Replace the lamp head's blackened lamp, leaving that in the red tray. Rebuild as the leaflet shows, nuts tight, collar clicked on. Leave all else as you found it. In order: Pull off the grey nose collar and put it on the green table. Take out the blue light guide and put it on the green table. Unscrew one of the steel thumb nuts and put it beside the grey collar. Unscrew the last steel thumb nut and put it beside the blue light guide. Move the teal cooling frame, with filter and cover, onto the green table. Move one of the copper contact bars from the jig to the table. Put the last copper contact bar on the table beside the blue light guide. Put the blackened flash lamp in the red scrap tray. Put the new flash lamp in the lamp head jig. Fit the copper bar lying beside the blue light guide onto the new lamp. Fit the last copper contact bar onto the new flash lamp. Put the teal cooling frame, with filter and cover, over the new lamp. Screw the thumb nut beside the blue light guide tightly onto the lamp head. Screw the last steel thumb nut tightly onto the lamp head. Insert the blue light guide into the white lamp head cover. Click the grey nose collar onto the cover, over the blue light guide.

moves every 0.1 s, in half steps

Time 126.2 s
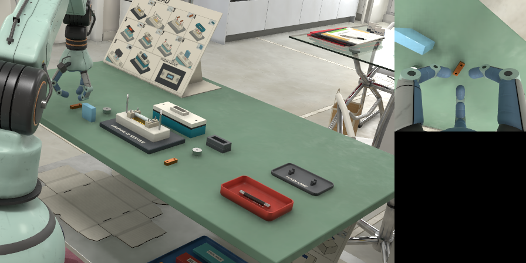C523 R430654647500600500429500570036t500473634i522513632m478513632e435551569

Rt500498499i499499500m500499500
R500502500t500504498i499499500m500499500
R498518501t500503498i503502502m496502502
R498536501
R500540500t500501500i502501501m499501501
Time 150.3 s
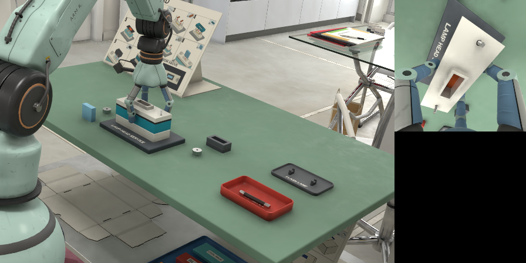C523 R485647611500600500571500570070t500448647i533521646m468521646e461529548

Rt500491500i515506500m485506500
Rt500495500i517507500m484507500
Rt500501499i512506500m490504500
R500494500t500505499i503502500m497501500
R500472500t500504500
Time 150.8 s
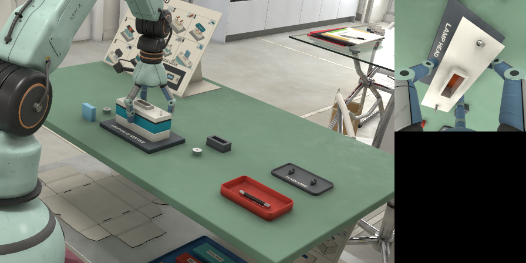C523 R485646611500600500571500570092t500446646i548527646m454527646e461529548

R500448500
R500434500
R495432504500494500500t500506500i494497500m506497500
R475442523500468500500t500511500i489494501m511494501
R451458547500440500500t500511500i489494501
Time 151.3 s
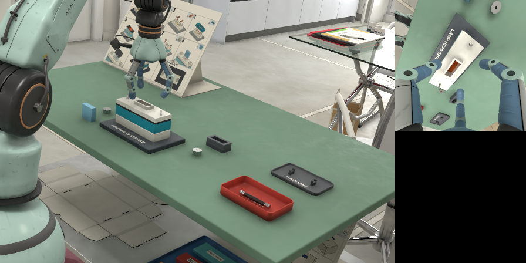C523 R481630615500600501559499581076t500454647i540524647m460523647e457523543

R432482565497424500500t500512500i490494500m510494500
R421500577497418500500t500512500i490494500m511494500
R416512581500416500500t500512500i489493500m511494500
R420524575501416502500i493496500m507496500
R437554561500416500500t500507498i492495497m508495497
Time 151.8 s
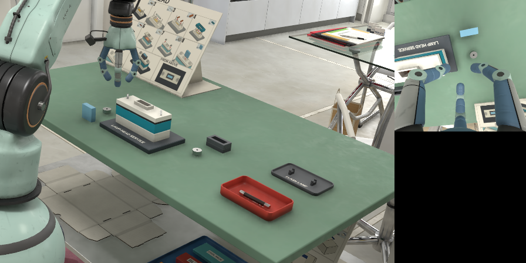C523 R460633635500600499485501599045t500470647i527516647m474516647e449532555

R456582545502422499500t500504500i496498500m503498500
R470586530503442500500t500507498i491495497m509494497
R477576519501464502500t500500501i500500501m500500501
R489542509501484502500t500507498i492495497m509495497
R497516503t500497501i503502501m497502501
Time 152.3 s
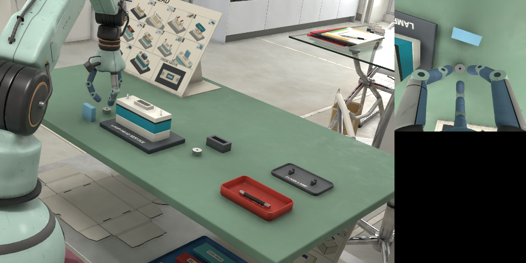C523 R454650641500600500448500586029t500477645i519511645m481511645e446545565

Rt500498501i503501501m497502501
hold
hold
hold
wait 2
R501516502
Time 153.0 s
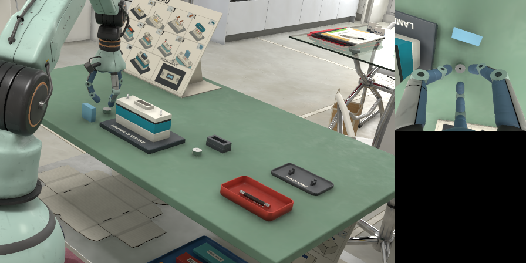C523 R454650641500600500449500586037t500473647i523513646m477513646e446545565

R501534502
R501536502
R500528500t500505500i496498501m503498501
R500514500
R500504500t500505500i496498500m504498500
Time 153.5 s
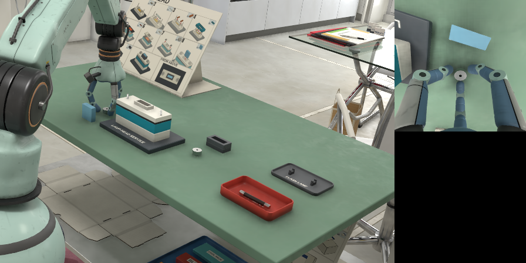C523 R454657641500600500449500586032t500477647i521512647m478513647e447549567

Rt500505500i495497500m505497500
Rt500505500i495497500m505497500
Rt500505500i495497500m505497500
Rt500505500i495497500m505497500
Rt500502499i497499499m502499499
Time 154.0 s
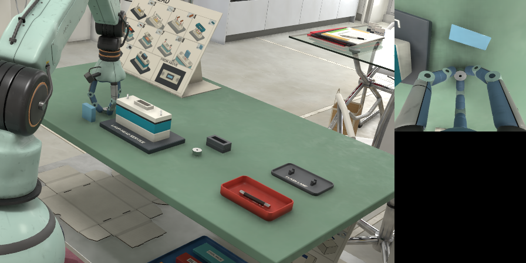C523 R454657641500600500449500586021t500482647i517509648m484510648e447549567

Rt500505497i493496496m506496496
Rt500508496i489494494m510494494
Rt500509495i488493493m512493493
Rt500509496m512494494
hold
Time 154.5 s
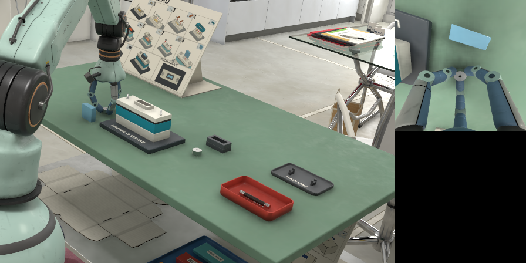C523 R454657641500600500449500586019t500483646i515509646m484509646e447549567

hold
R500488500
R500474500500496500500
R503454495500480500500
R507440489500458500500
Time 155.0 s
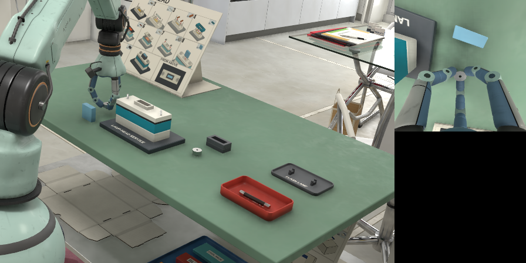C523 R455652641500600500443500582019t500483646i515509646m484509646e447546565

R513432484500426500500
R516434479499400498500
R519438476499392498500
R522440474499388498500
R527450464499386498500
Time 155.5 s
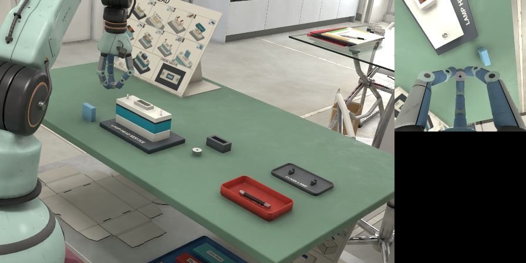C523 R459634635500600500400500508019t500483646i515509646m484509646e448534557

R533460459499388498500
R538474452499386498500
R540490451499392498500
R533510459497426500500
R522522471498466501500
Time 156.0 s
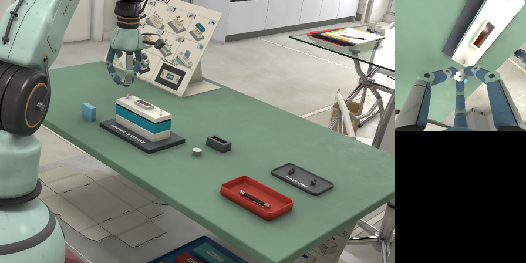C523 R469629623500600500435500424019t500483646i515509646m484509646e452526548

R511518485500488500500
Ri490493494
hold
R500500500
R500500500500498500500
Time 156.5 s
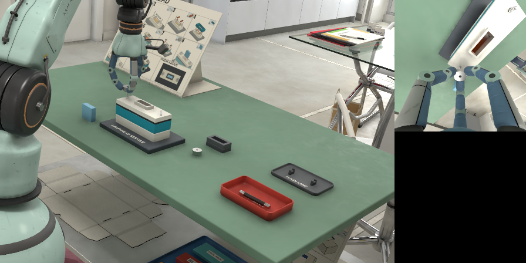C523 R470632621500600500439500421019t500483646i515508646m485509646e453525547

R503502500500488500500i489493495m511493495
R503504500500478500500
R501504502500474500500
R500504500500474500500
R500506500500484500500
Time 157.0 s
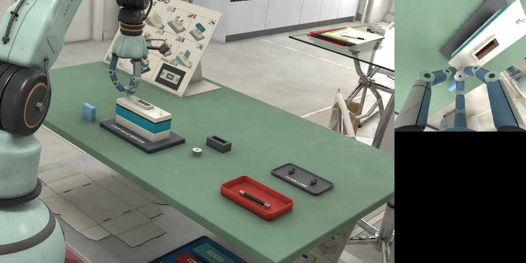C523 R470633621500600500455500411019t500483646i516508647m485509647e453526548

R500508500500494500500
R500508500
R500508500
R500510500
R501510502
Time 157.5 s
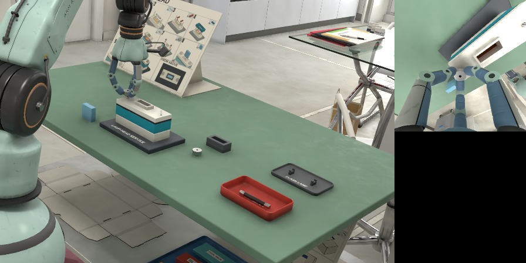C523 R470635621500600500457500410019t500483646i516508647m485509647e453527548

R501508502
R500508500
hold
R500500500
hold
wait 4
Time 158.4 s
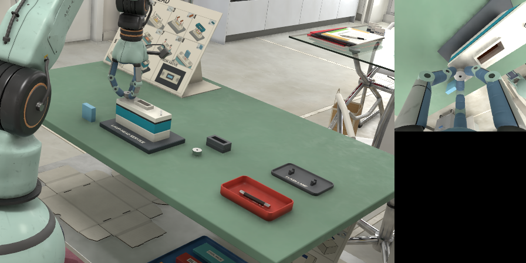C523 R470636621500600500457500410019t500483646i516508647m485509647e453527549

R500500500500550500500
R500500500500600500500t500510496i488493494m511492494
R500502500500618500500
R500502500500618500500i487494493m511491493
R502500499501618502500
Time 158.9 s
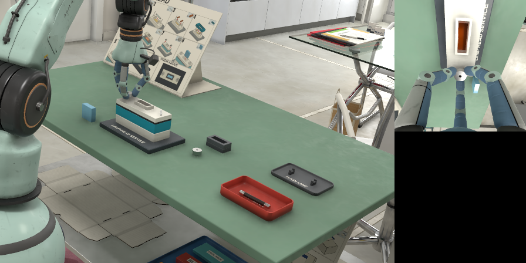C523 R470636621500600500402500480019t500483647i515508646m485509646e453527549

R502500499501618502500
R501500502500620500500
R500502500500620500500
R500500500501620502500
R500500500501620502500
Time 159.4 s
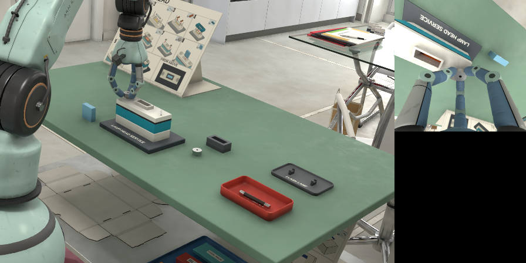C523 R470636621500600500439500579019t500484646i515509646m485509646e453527549

R503502500500618500500
R502500499500620500500
R500500500501618502500
R500500500501620502500
R502500499501618502500
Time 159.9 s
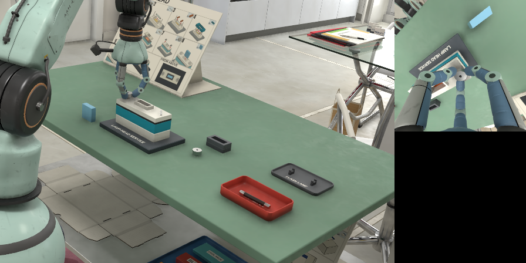C523 R470636621500600500545500589019t500484646i516509646m485509646e453527549

R502502499500620500500
R502500499500620500500
R500500500501618502500
R500500500501618502500
R502500499500620500500
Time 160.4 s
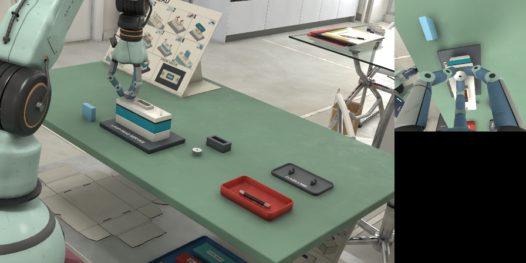C523 R470636621500600500600500499019t500483647i516509646m485509646e453527549

R500502500500620500500
R500500500500620500500
R502500499500622500500
R500502500500622500500
R500500500500618500500
